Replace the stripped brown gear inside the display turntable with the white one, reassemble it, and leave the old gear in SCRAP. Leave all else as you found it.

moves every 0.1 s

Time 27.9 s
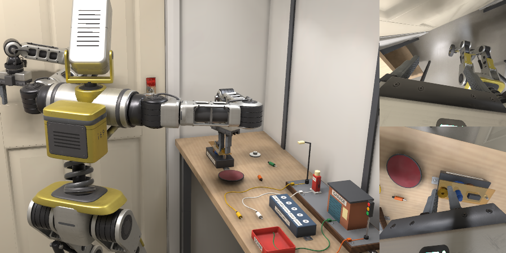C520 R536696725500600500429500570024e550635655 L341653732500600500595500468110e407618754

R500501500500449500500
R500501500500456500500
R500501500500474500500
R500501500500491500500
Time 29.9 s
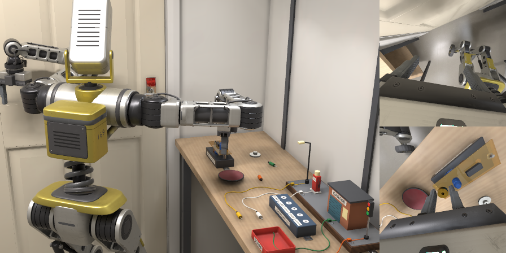C520 R536696725500600500529500596031e550635655 L341653732500600500595500468110e407618754

R500500500500555500500
R500499500500556500500
R500500500500556500500
R500500500500555500500
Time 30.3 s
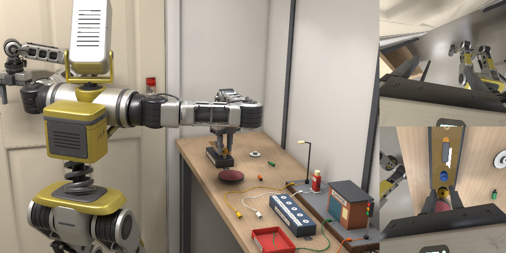C520 R536696725500600500590500543031e550635655 L341653732500600500595500468110e407618754

R500500500500555500500
R500500500500556500500e501498500
R500500500500556500500
R500500500500555500500
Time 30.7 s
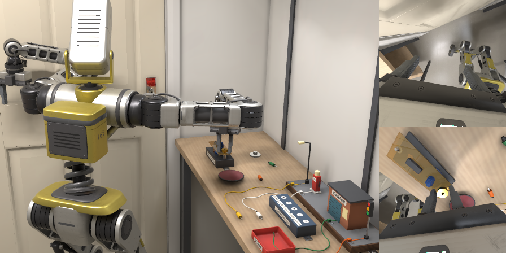C520 R536696725500600500593500463031e550635655 L341653732500600500595500468110e407618754

R500500500500555500500
R500500500500556500500
R500500500500556500500
R500500500500555500500e501498500
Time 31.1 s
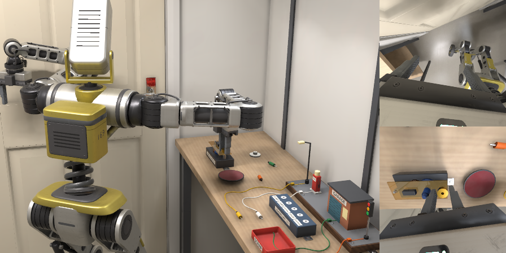C520 R536696725500600500535501406031e550635654 L341653732500600500595500468110e407618754

R500500500499555500500
R500500500500556500500
R500500500500555500500
R500500500500551500500
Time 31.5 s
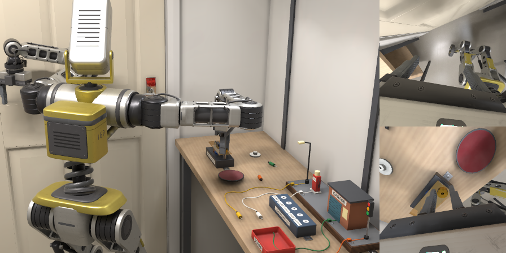C520 R536696725500600500455500411031e550635654 L341653732500600500595500468110e407618754

R500500500500543500500
R500500500500526500500
hold
hold
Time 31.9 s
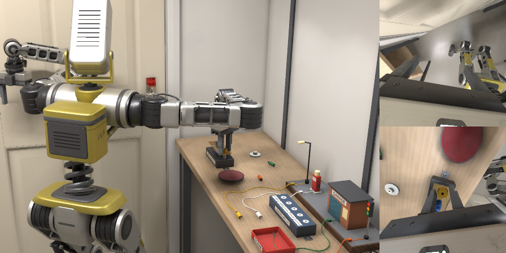C520 R536696725500600500429500429031e550635654 L341653732500600500595500468110e407618754

R500500500500500500469
hold
R500499500
hold
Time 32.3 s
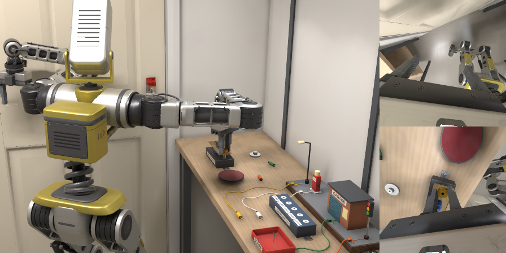C520 R536696725500600500429500429024e550635654 L341653732500600500595500468110e407618754

R500499500500496500500
R500499500500481500500
R500499500500465500500e501497501
R500499500500453500500
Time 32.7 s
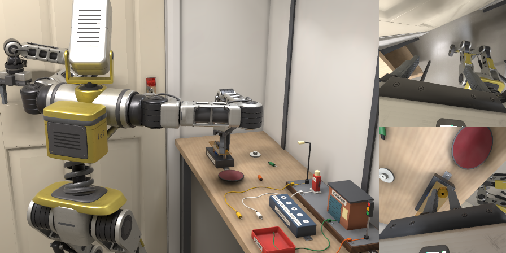C520 R536696725500600500459500409024e550635654 L341653732500600500595500468110e407618754

R500499500500447500500
R500499500500445500500
R500499500500445500500
R500499500500445500500
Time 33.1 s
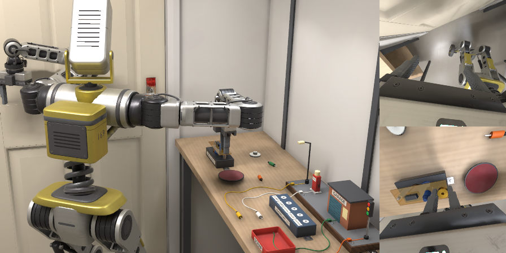C520 R536696725500600500539500408024e550635655 L341653732500600500595500468110e407618754

R500499500500444500500
R500499500500444500500e501497501
R500499499500444500500
R500499499500445500500
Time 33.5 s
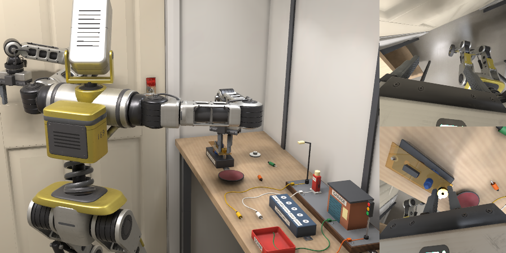C520 R536696725500600500594500467024e550635655 L341653732500600500595500468110e407618754

R500500499500445500500
R500500499500444500500
R500500499500444500500
R500500499500445500500
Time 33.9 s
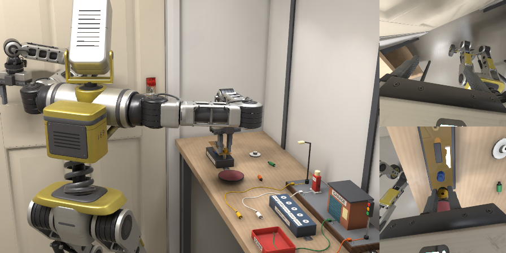C520 R536696725500600500588500547024e550635655 L341653732500600500595500468110e407618754

R500500499500445500500e501497500
R500500499500444500500
R500500499500444500500
R500500500500444500500
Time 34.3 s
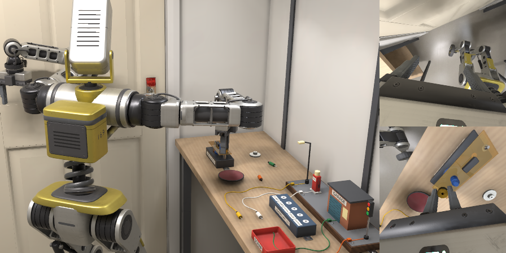C520 R536696725500600500534500594024e550635655 L341653732500600500595500468110e407618754

R500500500500444500500
R500500500500445500500
R500500500500445500500
R500500500500444500500
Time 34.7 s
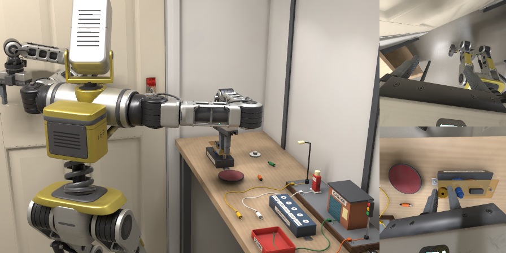C520 R536696725500600500445500583024e550635655 L341653732500600500595500468110e407618754

R500500500500445500500e501497500
R500500500500449500500
R500500500500457500500
R500500500500474500500
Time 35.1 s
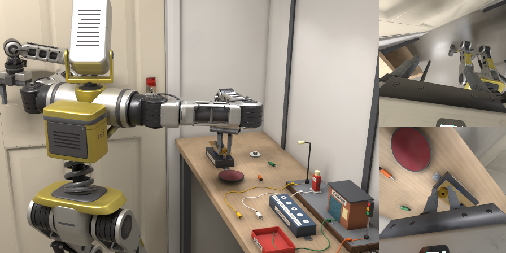C520 R536696725500600500404500529024e550634655 L341653732500600500595500468110e407618754

hold
hold
R500500500500500500500
hold
R500500500500500500510
R500500500500500500507
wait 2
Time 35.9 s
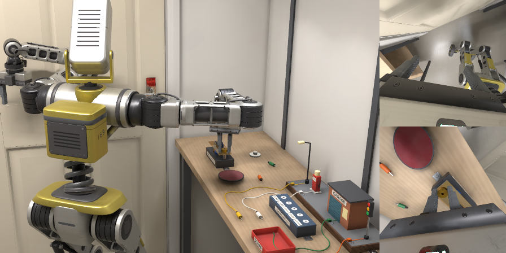C520 R536696725500600500403500526031e550634655 L341653732500600500595500468110e407618754

hold
hold
R500500500500503500500
R500500500500518500500
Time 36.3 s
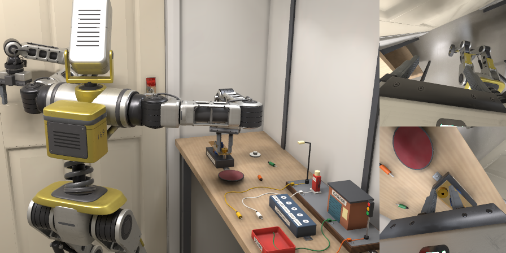C520 R536696725500600500405500531031e550634655 L341653732500600500595500468110e407618754

R500500500500535500500
R500500500500547500500
R500500500500553500500
R500500500500555500500
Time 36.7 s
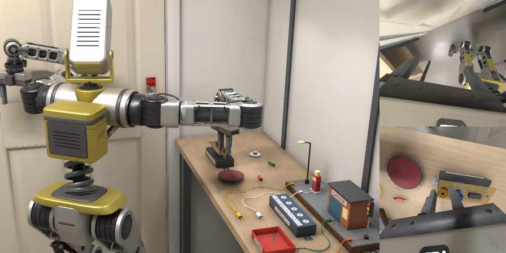C520 R536696725500600500448500586031e550635655 L341653732500600500595500468110e407618754

R500500500500556500500e501497500
R500500500500556500500
R500500501501555500500
R500500500500555500500
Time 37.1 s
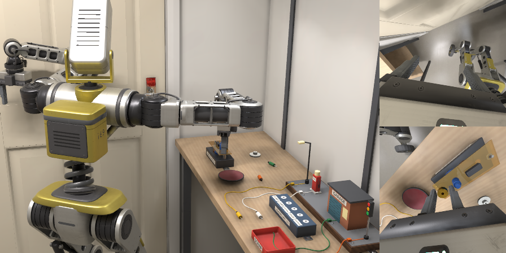C520 R536696725500600500528500596031e550634655 L341653732500600500595500468110e407618754

R500500499500556500500
R500500500500556500500
R500500500500555500500
R500500500500555500500e501498500
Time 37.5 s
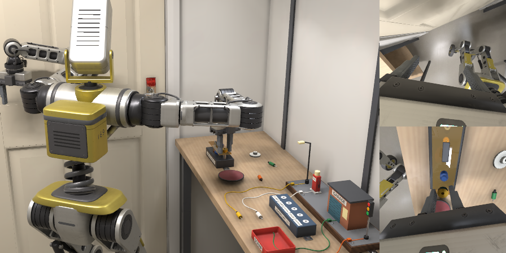C520 R536696725500600500590500544031e550635655 L341653732500600500595500468110e407618754

R500500500500556500500
R500500500500556500500
R500500500500555500500
R500500500500555500500
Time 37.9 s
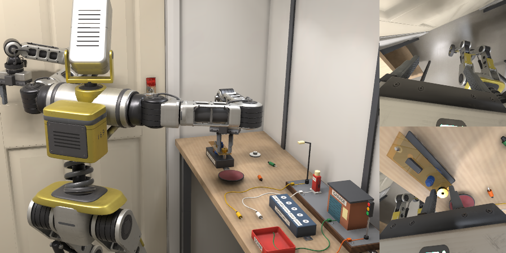C520 R536696725500600500593500463031e550635655 L341653732500600500595500468110e407618754

R500500500500556500500
R500500500500556500500e501498501
R500500500500555500500
R500500500500555500500
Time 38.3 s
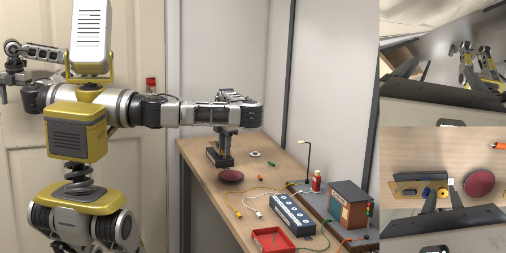C520 R536696725500600500535500406031e550635655 L341653732500600500595500468110e407618754

R500500500500556500500
R500500500500556500500
R500500500499555500500
R500500500499550500500
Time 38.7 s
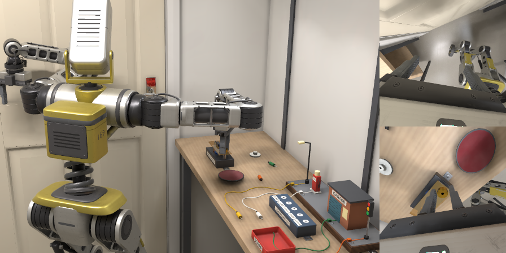C520 R536696725500600500455500411031e550635655 L341653732500600500595500468110e407618754

R500500500500543500500e501497501
R500500500500526500500
R500500500500509500500
R500500500
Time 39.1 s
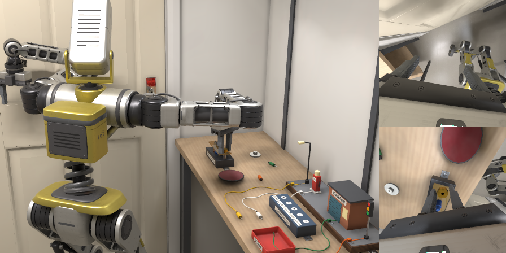C520 R536696725500600500429500429031e550635655 L341653732500600500595500468110e407618754

R500500500500500500469
R500499500
hold
hold
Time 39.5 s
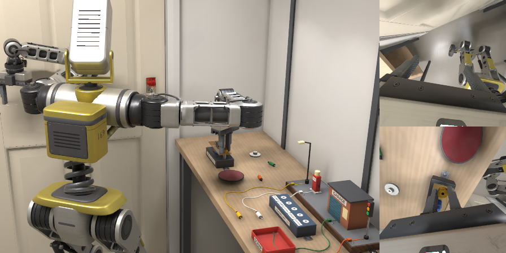C520 R536696725500600500429500429024e550635655 L341653732500600500595500468110e407618754

R500499500500497500500
R500499500500482500500
R500499500500464500500
R500499500500452500500
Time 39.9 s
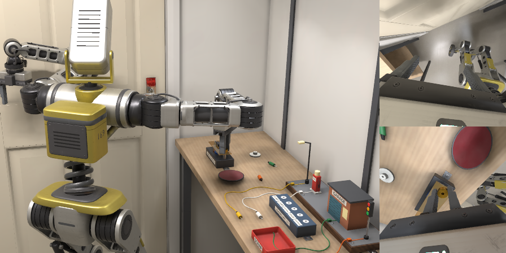C520 R536696725500600500459500409024e550635655 L341653732500600500595500468110e407618754

R500499500500447500500
R500499500500445500500
R500499500500445500500
R500499500500445500500
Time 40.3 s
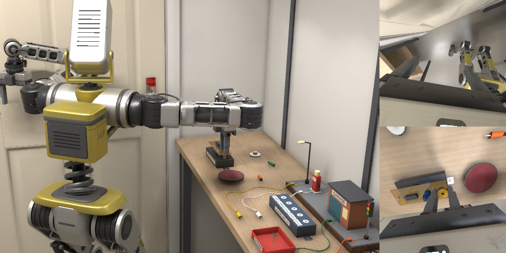C520 R536696725500600500529500404024e550635655 L341653732500600500595500468110e407618754

R500499500500444500500e501497500
R500499500500444500500
R500499500500445500500
R500499499500445500500
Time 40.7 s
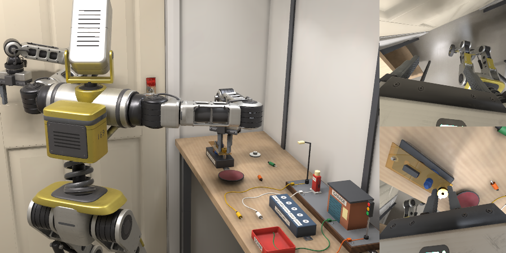C520 R536696725500600500594500466024e550635655 L341653732500600500595500468110e407618754

R500499499500444500500
R500499499500444500500
R500499499500444500500
R500499500500445500500e501497501
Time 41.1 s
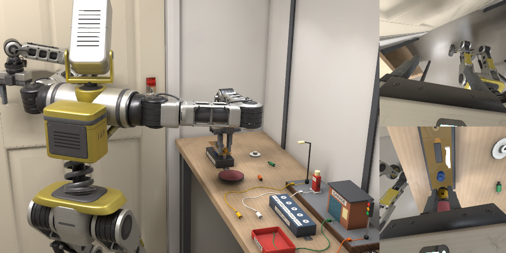C520 R536696725500600500588500548024e550635655 L341653732500600500595500468110e407618754

R500500500500445500500
R500500499500444500500
R500500499500444500500
R500500499500445500500
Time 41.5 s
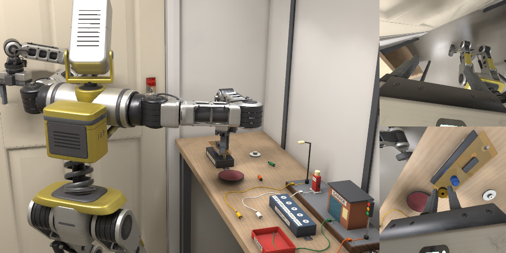C520 R536696725500600500524500597024e550635655 L341653732500600500595500468110e407618754

R500500500500445500500
R500500500500444500500
R500500500500444500500e501498501
R500500500500444500500
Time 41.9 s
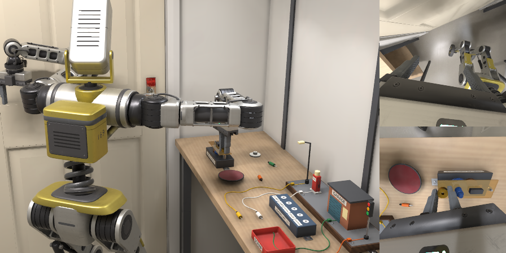C520 R536696725500600500453500589024e550635655 L341653732500600500595500468110e407618754

R500500500500445500500
R500500500500449500500
R500500500500457500500
R500500500500474500500
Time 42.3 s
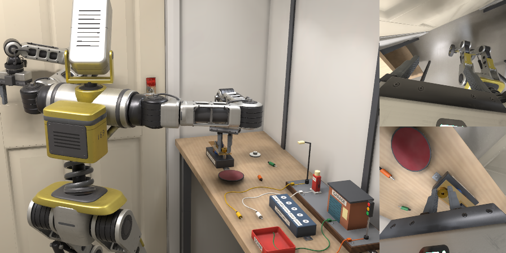C520 R536696725500600500404500529024e550635655 L341653732500600500595500468110e407618754

hold
hold
hold
R500500500500500500510
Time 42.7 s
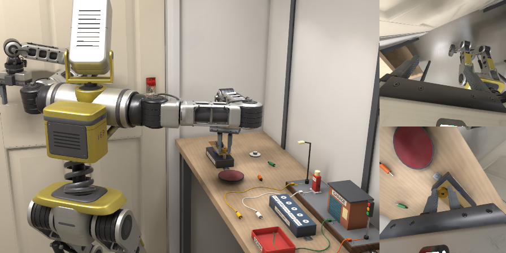C520 R536696725500600500403500526025e550635655 L341653732500600500595500468110e407618754

R500500500500500500507
hold
hold
R500500500500510500500
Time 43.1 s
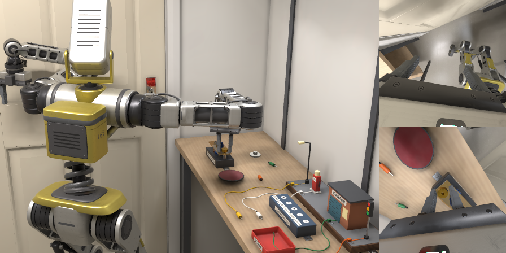C520 R536696725500600500404500527031e550635655 L341653732500600500595500468110e407618754

R500500500500527500500
R500500500500542500500e501497501
R500500500500551500500
R500500500500554500500
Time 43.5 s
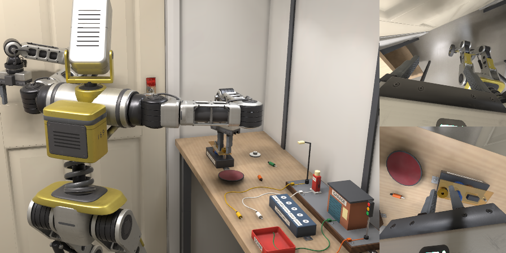C520 R536696725500600500432500573031e550634655 L341653732500600500595500468110e407618754

R500500500500555500500
R500499500500556500500
R500500500500556500500
R500501500500555500500
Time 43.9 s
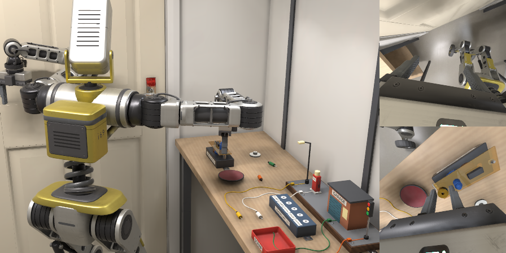C520 R536696725500600500518500598031e550635655 L341653732500600500595500468110e407618754

R500500500500555500500
R500499500500556500500e501497500
R500500500500556500500
R500500500500555500500
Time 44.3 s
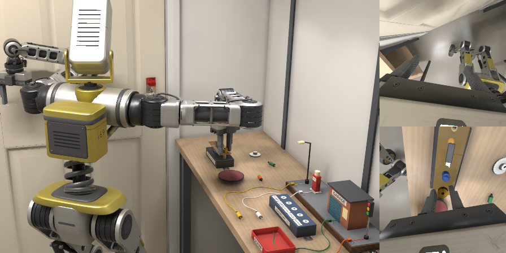C520 R536696725500600500585500553031e550634655 L341653732500600500595500468110e407618754

R500500500500555500500
R500500500500556500500
R500500500500556500500
R501500500500555500500
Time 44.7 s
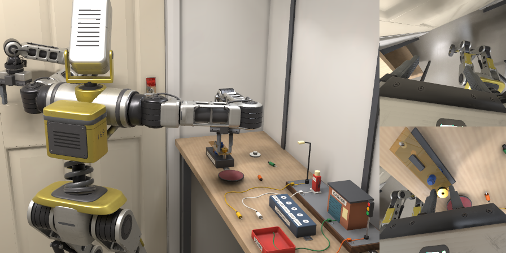C520 R536696725500600500596500472031e550635655 L341653732500600500595500468110e407618754

R500500500500555500500e501498501
R500500500500556500500
R500500500500556500500
R500500500500555500500
